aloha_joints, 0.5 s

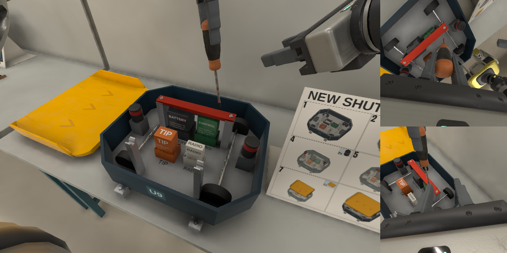R joints 100 42 -76 123 -112 62 27, 455 -14 365, 62 55 -56, 77 -56 31, 42. L joints 119 26 -102 66 -52 97 -11, 501 120 360, -10 -24 -97, -78 -58 22, 28. Torso joints 460. Base. Head 20 45. Camera 117 28 486, 67 24 -71, 34 -94 0
[2.082, 0.454, -1.785, 1.151, -0.906, 1.685, -0.187, 0.26, 1.753, 0.724, -1.326, 2.152, -1.953, 1.087, 0.476, 0.38, 0.460, 0.000, 0.000, 0.000, 0.349, 0.784]

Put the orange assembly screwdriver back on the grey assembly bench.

[2.098, 0.684, -1.827, 1.317, -0.853, 1.509, 0.104, 0.17, 1.728, 0.375, -1.398, 2.003, -2.166, 1.149, 0.678, 0.38, 0.461, 0.000, 0.000, 0.000, 0.348, 0.784]
